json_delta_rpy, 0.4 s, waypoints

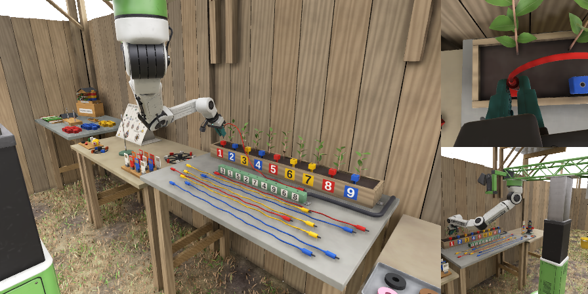R 953 304 153, 60 7 -79, 11 -99 0, 12. Base. Camera -93 -712 538, 68 67 -30, 70 -72 -2

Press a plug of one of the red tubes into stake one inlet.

{"arm": {"position": {"x": -1.0, "y": -0.3, "z": -5.1}, "grip": 0.00}, "base": {"forward": 0.6, "left": 0.1, "turn_left": 0.1}}
